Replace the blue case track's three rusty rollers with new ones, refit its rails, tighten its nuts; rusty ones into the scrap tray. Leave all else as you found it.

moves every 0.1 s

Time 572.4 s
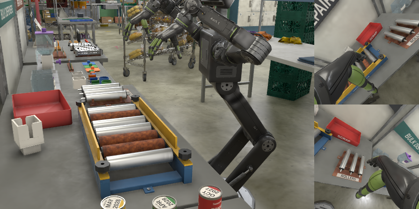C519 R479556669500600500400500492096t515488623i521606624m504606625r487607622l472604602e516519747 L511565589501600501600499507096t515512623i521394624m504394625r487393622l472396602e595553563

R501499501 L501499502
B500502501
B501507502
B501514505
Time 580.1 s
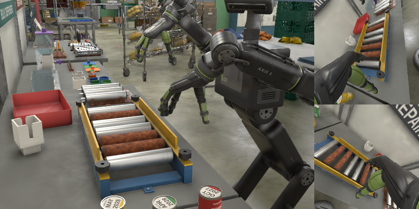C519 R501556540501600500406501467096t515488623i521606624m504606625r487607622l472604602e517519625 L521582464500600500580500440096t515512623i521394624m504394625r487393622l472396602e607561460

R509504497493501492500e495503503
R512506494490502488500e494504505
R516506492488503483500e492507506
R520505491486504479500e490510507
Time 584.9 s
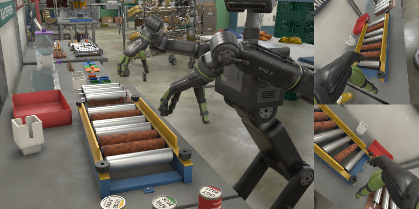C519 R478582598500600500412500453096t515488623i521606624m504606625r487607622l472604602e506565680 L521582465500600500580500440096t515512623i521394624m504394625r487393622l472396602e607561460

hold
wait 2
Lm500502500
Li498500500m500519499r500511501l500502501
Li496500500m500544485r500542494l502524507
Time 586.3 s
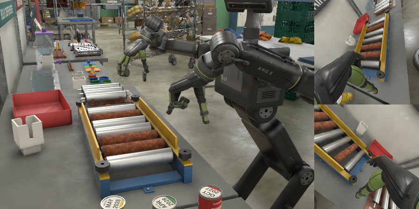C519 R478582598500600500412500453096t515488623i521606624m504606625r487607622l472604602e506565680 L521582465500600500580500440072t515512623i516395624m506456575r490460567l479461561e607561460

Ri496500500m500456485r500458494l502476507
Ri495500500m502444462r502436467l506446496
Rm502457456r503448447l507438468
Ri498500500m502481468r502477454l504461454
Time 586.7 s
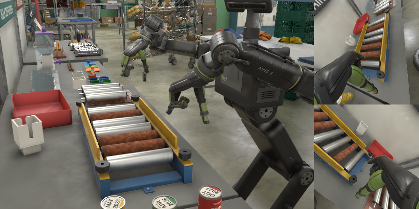C519 R478582598500600500412500453074t515488623i516605624m505548592r489543592l477551599e506565680 L521582465500600500580500440072t515512623i516395624m506456574r490460566l478461560e607561460

Rr501496475l501488464
Rm500499494r500500493l500500485
Rt500501500i500499500m500500495r500500497l501500494 Lt500499500i500501500
R501501502t500512501i500489501r500500498 L500500502t500488501i499511501
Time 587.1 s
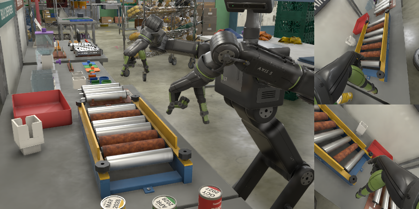C519 R478582598500600500412500453072t515488623i516605624m506543577r490540568l478539563e506565680 L521582465500600500580500440072t515512623i516395624m506456574r490460566l478461560e607561460

R501503501t500512501 L500502502
R501505501t500515501i500485501 L501505502t500485501i500515501
R501507500500501500500t500513500i500486500 L501508502t500487500i500514500
R501510500t500513500i500487500 L501511502t500487500i500513500
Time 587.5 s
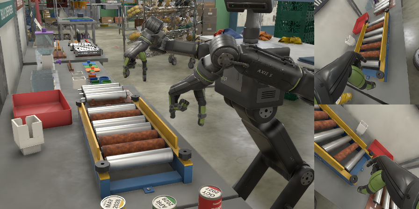C519 R478584598500600500411500454046t515504624i516588625m506544574r490540566l479539560e506566681 L521584465500600500580500440046t515496624i515412625m506456574r490460566l478461560e608562460

R500513500t500508500i500493500m500500499l500500499 L500513502500501500500t500492500i500507500m500500499l501500499
R500515501t501522498i501480498m500500497r500501498l500500498 L500515502t501478498i502520498m500500497r500499498l501500497
R500517501t500506500i500493500m500500499r500501500l500500499 L501517503t500493500i501508500m500500499r500499500l500500499
R501517501t501519497i501482497m500500498r500500498l500501498 L501516502499500500500t501480497i502519497m500500498r500499498l500500498
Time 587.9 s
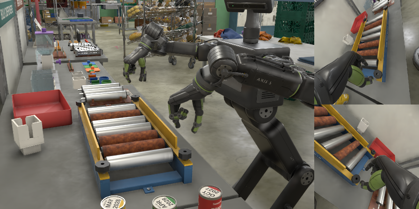C519 R478591598500600500411500454019t516523624i516570624m506544572r490541565l479539559e506569681 L521591465500600500579500439019t516477624i516430624m506456572r490460565l479461558e609564460

R501514501t499491501i499510501m500500502r500500501l500500501 L501514501t500509501i499490501m500500502r500500501l500500502
R501511501 L501512501t500510501
R501510501 L501510501
R501507502 L500507501t499506500
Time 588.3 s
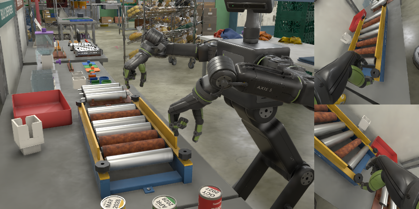C519 R478597597500600500411500454031t515515625i515579625m506544574r490541566l478539559e507572682 L521597465500600500579500439031t515485625i515421625m506456574r490460566l479461560e610565459

R501504502 L500504502
R501502501 L501502502
hold
hold
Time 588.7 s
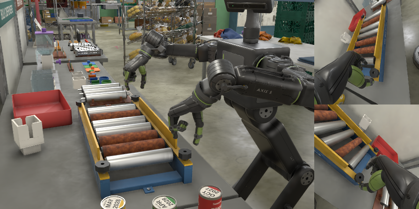C519 R478598597500600500411500454033t515514625i515580625m506544574r490541566l478539560e507572683 L521599465500600500579500439033t515487624i515420625m506456574r490460566l479461560e611566459

R500500501 L501500501
R500507501 L501506502
R501515501 L502514502
R501519501 L502518502
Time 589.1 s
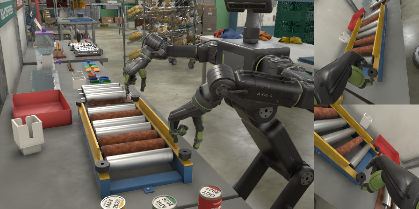C519 R478603597500600500411500454033t515514625i515580625m506544574r490541566l478539560e507574683 L521603466500600500579500439033t515487624i515420625m506456574r490460566l479461560e611567459

R501519501 L501519501
R501517502 L501516501
R501513502 L501513501
R501507501
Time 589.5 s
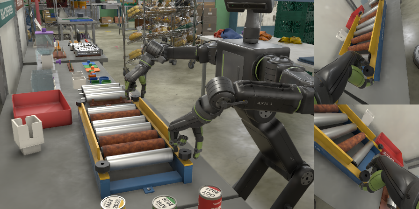C519 R478609597500600500411500454033t515514625i515580625m506544574r490541566l478539560e508577684 L521610465500600500579500439033t515487624i515420625m506456574r490460566l479461560e612569459

L501501502
hold
hold
R508500506t500501500i500499500 L507500496t500497500i500501500
R517501508 L513501490t500498500
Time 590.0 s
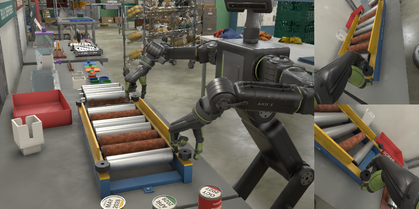C519 R479610598500600500411500454033t515514625i515580625m506544574r490541566l478539560e509578685 L522611465500600500579500439033t515486624i515420625m506456574r490460566l479461560e613569459

R523500501 L511500481
R526499492500500499500i500496500 L506499474i500505500
R527500494i501488500 L508500475i500512500
R522499505i500484500 L516500484i500515500
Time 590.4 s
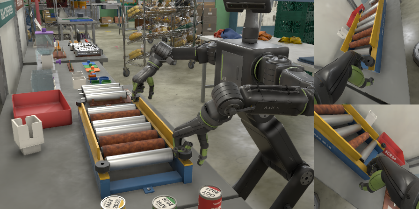C519 R488610597500600500411500454035t515515625i515586625m506544574r490541566l478539560e508578684 L524611456500600500579500439035t515485624i514414625m506456574r490460566l479461560e614569459

R510498518500500500500i500486499 L522499500i501514500
R497498525i500491499 L521498517i502510499
R483500526 L513498528i502506500
R473502521i499502500 L503500532
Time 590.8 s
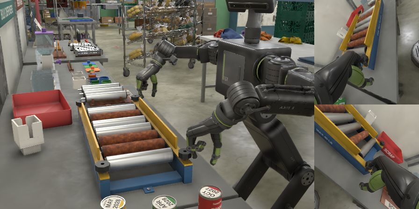C519 R489609604499600500412499453025t515515625i517566624m506544574r490541566l478539560e514577692 L533610459499600500580501439026t515485624i515430624m506457574r490460566l479461560e622569460

R472503509i498509501 L492501526i500497501
R477504495i498513502 L485501514i500495500
R491503481i498514502 L482501498i499494500
R505501475i499512501e484500478 L483500485
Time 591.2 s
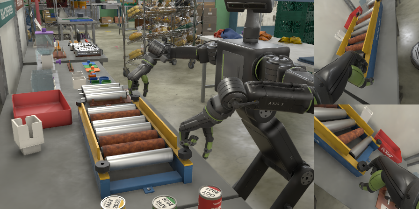C519 R480610605500600500411500454030t515515625i514576625m506544574r490541566l478539560e513578691 L528611467501600500579499439029t515485624i516425625m506456574r490460566l479461560e619569460

R519499475 L489499474i498496500
R527499479 L497499468
R528499490i503491501e495501490 L509499472i499508500e499495500
R523499504i502486501e502499503 L518499483i500511500
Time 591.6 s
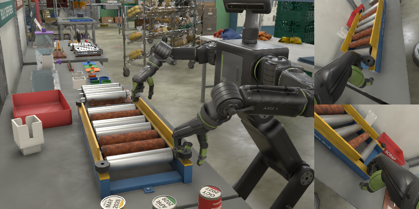C519 R488610596500600500411500454037t515515625i514589625m506544574r490541566l478539560e508578684 L524611456500600500579500439034t515485624i513414625m506456574r490460566l479461560e614569459

R511498518i502487500 L522498501i501511500
R497499526i501489500 L520498517i502509500
R482499526i499493500 L513498529
R472501522i498500500 L503499533e510497501
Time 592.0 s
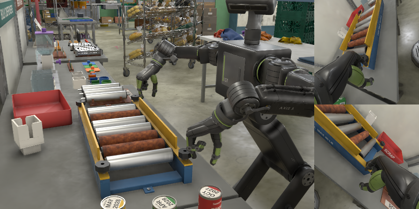C519 R490609603499600500412499453026t515515625i518568625m506544574r490541566l478539560e514577692 L533610459499600500580501440027t515485624i515429625m506457574r490460566l479461560e622570460

R470504510i498507500 L492501526i501496501
R476504495i497513501 L484501514i500495500
R490503481i498514501 L482502498i499495500
R504501475i498512501 L484500484
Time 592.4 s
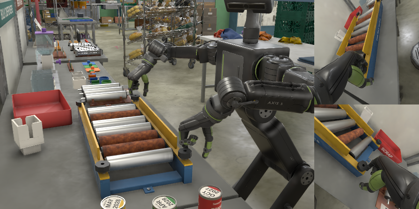C519 R480610605500600500411500454030t515515625i514576625m506544574r490541566l478539560e513577691 L527611467501600500579499439029t515485624i516424625m506456574r490460566l479461560e618569460

R519499475i500508500 L490498474
R528499479i502500500 L498499468
R528499490i503492500 L509499473i499509500
R523498504i503486501 L518499484i500512500
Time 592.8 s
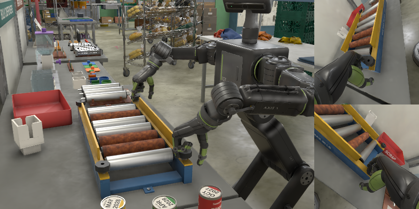C519 R488610597500600500411500454037t515515625i514590625m506544574r490541566l478539560e508578684 L524611456500600500579500439034t515485624i514415625m506456574r490460566l479461560e614569459

R511498517i501486500 L522498501i501511500
R497499525i500488500 L520497517i502508500
R482500525i499493500 L513498528i502505500
R472502522i498499500 L504500532i502500500
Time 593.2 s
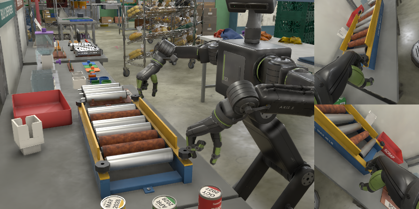C519 R490608603499600500412499453026t515515625i517568624m506544574r490541566l478539560e514577692 L533610459499600500580500440027t515485624i515429625m506457574r490460566l479461560e622569460

R470504510i498507501 L492501527i501496500
R475504496i498513501 L484500515i500495500
R489503481i498514501 L481500498i499495500
R504501474i499512501 L484500484
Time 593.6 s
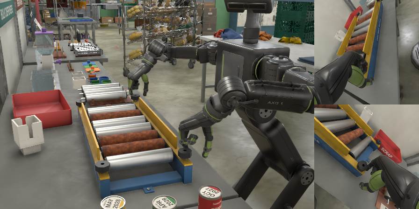C519 R481609606500600499411500454029t515515625i515573625m506544574r490541566l478539560e513578691 L528610467500600499579499439029t515485624i516424625m506456574r490460566l479461560e618570460

R519499474i500508501 L490499475
R528499479i502500500e489498484 L498500468e489496500
R528499491i503492501 L509500473i499508500
R523499504i502487501 L518499484i500511500
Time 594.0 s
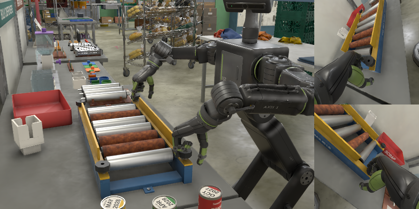C519 R488609597500600500411500454037t515515625i514590625m506544574r490541566l478539560e508577684 L524610456500600500579500439034t515485624i514415625m506456574r490460566l479461560e614569459

R511498517i501487500 L522498501i501511500
R497498525i500488499 L521497516i501509500
R482500526i499492499 L514498528i502505500
R472501522 L505500533
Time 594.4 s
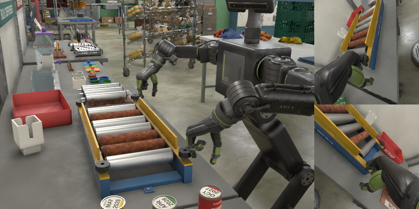C519 R490608603500600500412500453026t515515625i517567624m506544574r490541566l478539560e514577692 L533609459499600500580500440027t515485624i515429625m506457574r490460566l479461560e622569460

R470502510i497508501 L492501527i501496501
R476504495i498513502 L484501515i500495501
R489503481i498514501 L481501498i500495500
R501501475i499511501 L483500487
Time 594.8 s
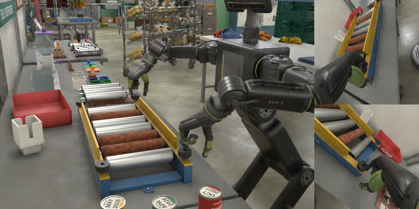C519 R481609606500600500411500454029t515515625i515573625m506544574r490541566l478539560e513577691 L529610467500600499579499439029t515485624i515424626m506456574r490460566l479461560e618569460

R500499477i500507500 L484499493
R493499483i502501500 L487499501i498501500
R492498492i502498500 L493498505i498502500
Ri501496500 Li499501500
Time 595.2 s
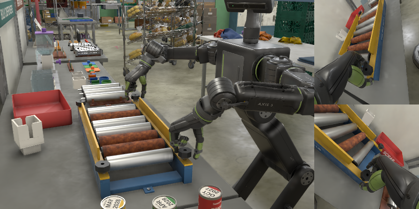C519 R478609597501600500411501454034t515515625i515583625m506544574r490541566l478539560e508578684 L522610465500600500579500439031t515485624i515421625m506456574r490460566l479461560e613569459

hold
Ri500497500
hold
Ri500499500
hold
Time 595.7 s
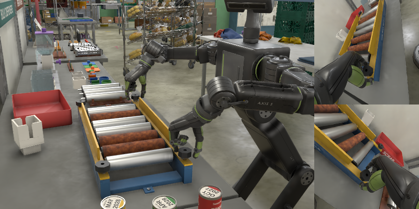C519 R478609598500600500411500454032t515515625i515579625m506544574r490541566l478539560e509578684 L522610466500600500579500439030t515485624i514422625m506456574r490460566l479461560e613569459

L500499500
hold
hold
L501499502
hold
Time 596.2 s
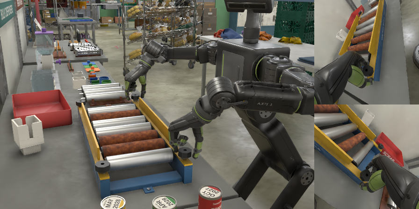C519 R478609598500600500411500454032t515515625i515579625m506544574r490541566l478539560e509578684 L521610466500600500579500439030t515485624i514422625m506456574r490460566l479461560e612569459

R501499507 L506499503
R502499517 L516499506
R508499510 L512498500
R515498488 L495498484
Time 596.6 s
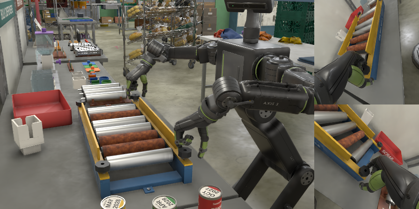C519 R479609601500600500411500454032t515515625i515580625m506544574r490541566l478539560e511578688 L525610466500600499579500439031t515485624i514420625m506456574r490460566l479461560e616569459

R508499474e484499474 L480499482i501502500
R493500475i501494500 L476500495i500504500
R481499494e495500489 L488499514e490495500
R480498519i500499500e508498515 L508497529e512492499
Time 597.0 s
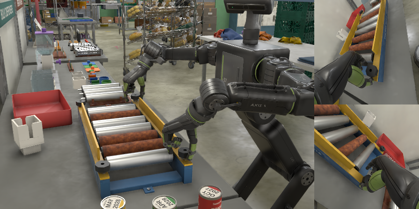C519 R476609594501600500411501454033t517513625i515578625m506544574r490541566l478539560e506578680 L518610465500600500579500439031t513486624i515422625m506456574r490460566l479461560e608569459

R492498532 L523497525e524498500
R508498529t495505499 L526497508
R520500507 L513499486t502499500
R521500482 L493500471
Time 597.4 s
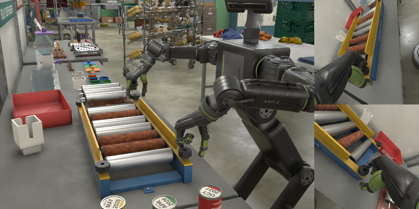C519 R479609602500600499411500454031t515515624i515578625m506544574r490541566l478539560e511577688 L526609467500600499579500439031t515485624i515422625m506456574r490460566l479461560e617569459

R510500476 L479501477
R495500490i502495500 L476501494
R488499504i501497500 L488499516
R494498508 L508497531
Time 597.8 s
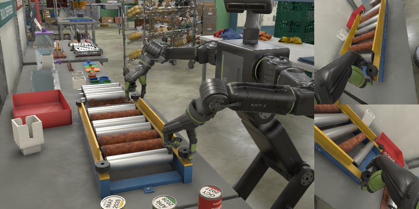C519 R478609597501600500411501454031t515516624i515578625m506544574r490541566l478539560e508578684 L518610465500600500579500439032t513487624i515422625m506456574r490460566l479461560e608569459

L523496525
L526497506
L513499485t501498500
L493500472
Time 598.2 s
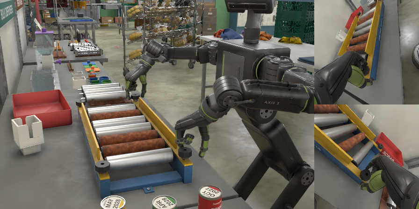C519 R479609598500600500411500454030t515516624i515578625m506544574r490541566l478539560e509578684 L526609467500600499579500439031t515485624i515422625m506456574r490460566l479461560e617569460

L479500479
L475500496
L487499516
L509497529
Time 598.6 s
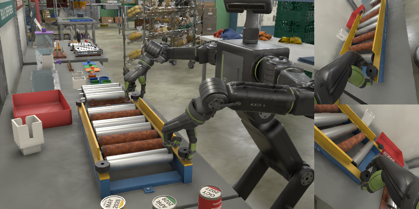C519 R478609597501600500411501454030t515516624i515578625m506544574r490541566l478539560e508578684 L517610465501600500579499439032t513486624i515422625m506456574r490460566l479461560e608569459

L523497523
L526497506
L513498486
L493500474e487497500
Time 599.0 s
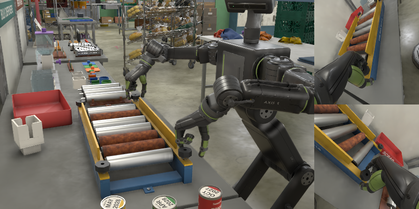C519 R479609598500600500411500454030t515516624i515578625m506544574r490541566l478539560e508578684 L525609466500600500579500439032t515485624i516420626m506456574r490460566l479461560e616569459

L479500479e474496500
L476500495e476497500
L488500516
L508497530
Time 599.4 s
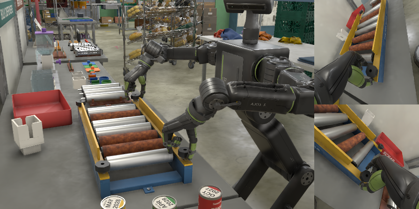C519 R478609597501600500411501454030t515516624i515578625m506544574r490541566l478539560e508578684 L517610464501600500579499439031t515485624i515422625m506456574r490460566l479461560e608568459

L517497522
L511497500
L502499488t502497500
L499500491t500499500
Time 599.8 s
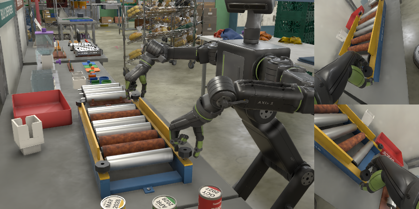C519 R478609598500600500411500454030t515516624i515578625m506544574r490541566l478539560e509578684 L522610466500600500579500439031t515485624i515422625m506456574r490460566l479461560e613569459

hold
hold
hold
hold
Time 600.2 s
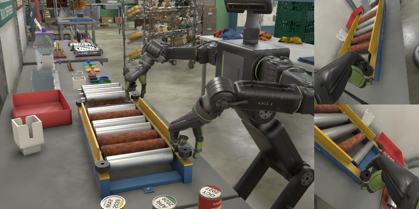C519 R478609598500600500411500454030t515516624i515578625m506544574r490541566l478539560e508578684 L521610465500600500579500439030t515485624i515422625m506456574r490460566l479461560e613569459

hold
L500498502
hold
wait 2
Rt500504500i500495500 Lt500495500i500505500
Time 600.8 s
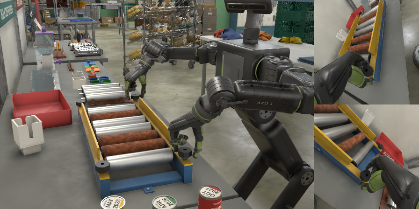C519 R478609598500600500411500454030t515516624i515578625m506544574r490541566l478539560e508578684 L521610466500600500579500439030t515485624i515422625m506456574r490460566l479461560e612569459

hold
Rt500504500i500495500 Li500505500
Rt500504500i500495500 Lt500496500i500505500
Ri500495500 Lt500496500i500505500
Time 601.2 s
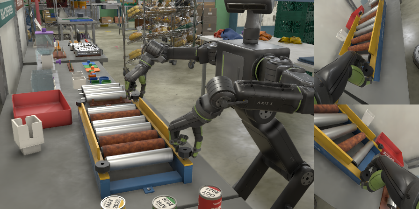C519 R478609598500600500411500454023t515520624i515573625m506544574r490541566l478539560e508578684 L521609466500600500579500439023t515480624i515427626m506456574r490460566l479461560e612569459

Rt500503500i500495500 Lt500496500i500505500
Rt500499500i500499500 Lt500496500i500500499
Rt500505500i500494499m500500499r500500499l501500499 Lt500497499i500504499
Rt501511498i501489497m500500497r500500497l501500497 Lt501492498i501510498m500500498r500500498l500500498
Rt501515497i501486496 Lt501488497i502515497m500500497r500500497
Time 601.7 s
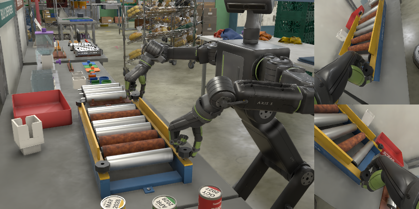C519 R478609598500600500411500454020t515521624i515569625m506544572r490541564l479539558e508578684 L521610466500600500579500439019t515477624i515429625m506456573r490460565l479461559e612569459

R501499501500489500500m500500497r500500497 L501499501500489500500t501487497i502516496m500500497l501500497
R501499501500470500500t501515497i502486497m500500497r500500497l501501497 L501499501500470500500t501487497m500500497r500500497l501499497
R501499501499458500500m500500497 L502498501500458500500i501514497m500500497r500500497
R501499501499455499500m500500497r500500497 L502498501500455501500m500500497l501500498
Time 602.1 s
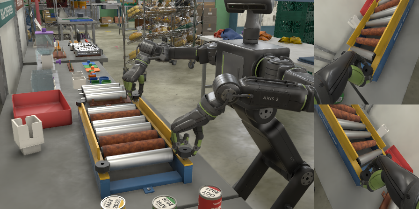C519 R478609598501600500440501420020t516522624i515569625m506544569r490540561l479540555e511578688 L521610466501600500598499479018t514476624i515429625m506456569r490460561l479460556e618569460

R501499501499455499500t500514497m500500497r500500497l500500498 L501498501500455501500m500500497r500500497l500500498
R501499501499455500500 L501499500500455500500
R501499501499454500500m500500497r500501497l500500498 L501498500500454500500i502516496m500500497r500499497l500500498e491495500
R500499501499453500500 L501499501500453500500
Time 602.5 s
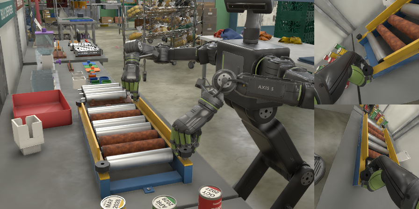C519 R478609598501600501503500400020t515522624i516569625m506544565r490541558l479540552e510580686 L521609466500600500590500544018t516475624i515429625m506456566r490459558l479460553e620568460

R500499500499449500500 L501499501500449500500m500500497r500499498l500499498
R501499500500446500500m500501498r499501499l500501499e480500460 L501500501501446500500
R500499501500445500500 L501499501500445500500
R500499501499445500500e482493453 L502499501500445499500m500499499r499499499l500499499e448493505
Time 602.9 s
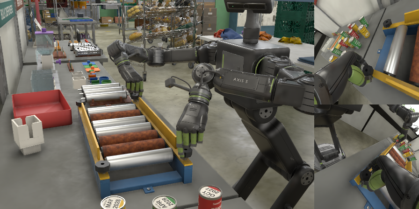C519 R478609598501600500573500431020t516522624i516569625m506545563r490542556l478541551e502581671 L521609466499600501531500595018t516476624i515429625m506456564r490459557l478459552e604566460

R501499500499444500500t499514497i501485496r500502499l500501499e485480454 L502500501500444499500e447489510
R500496500500453501500e489471463 L501498502500453499500e457484511
R500491501501474501500e494474479 L502494502500474500500
R499487502501494501500e498482494 L502490501e495487503
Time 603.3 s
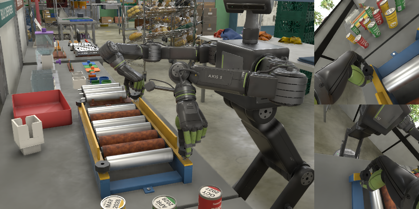C519 R478608597501600500597499478020t517523624i515570625m506545563r490543556l478542551e498572657 L521609466500600500479500598018t516476624i515429625m506455563r490458556l478458551e588561463

R496486504501506501500e500484502 L502487501e499488502
R490489508501515501500e502487509 L500487498500502500500e499489502
R483495512500525501500e504494517 L496492491500507499500e504492500
R478499515500531501500e505499522 L491495482500513499500
